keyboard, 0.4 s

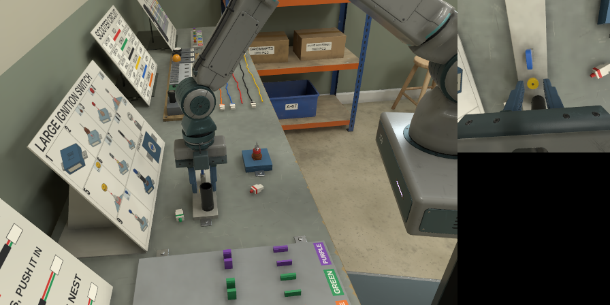R -79 531 681, 0 100 0, 100 0 10, 33. Base. Camera 567, -2 54 84, 100 4 0

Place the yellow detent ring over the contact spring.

> f5
